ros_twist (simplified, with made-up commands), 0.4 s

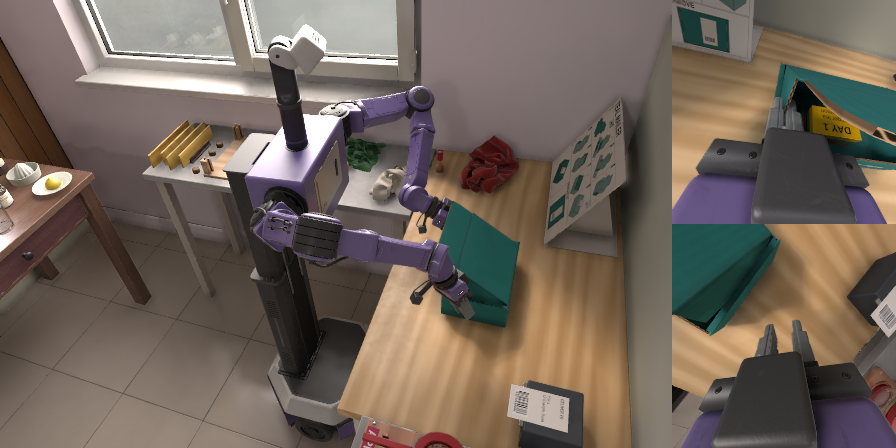R 552 -211 140, 40 6 -91, 70 -66 27, 24. L 532 127 122, 90 -4 -42, -3 -100 3, 6. Base. Camera 611 -1069 1219, -31 68 -66, 94 32 -11

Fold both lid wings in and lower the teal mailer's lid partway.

right_twist: {linear: {x: 0.054, y: 0.007, z: -0.002}, angular: {x: -0.25, y: 0.41, z: 0.54}}
right_gripper: {position: 0.024}
left_twist: {linear: {x: 0.000, y: 0.000, z: 0.000}, angular: {x: 0.00, y: 0.00, z: 0.00}}
left_gripper: {position: 0.000}
cmd_vel: {linear: {x: 0.000, y: 0.000}, angular: {z: 0.000}}
